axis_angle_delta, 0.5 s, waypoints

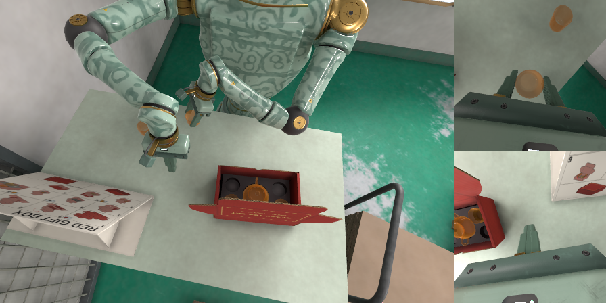R 553 -147 162, 25 4 -97, 15 -99 0, 0. L 334 -164 100, 22 -36 -91, -84 -54 1, 51. Base. Camera 754 41 771, -43 -7 -90, -22 97 4

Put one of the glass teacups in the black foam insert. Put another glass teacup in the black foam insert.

right position: 0.0 0.0 0.0; gripper: 0.0
left position: 7.9 17.8 2.2; rotation: 0.08 0.06 1.00 32.3; gripper: 4.1
base: 0.0 0.0 0.0
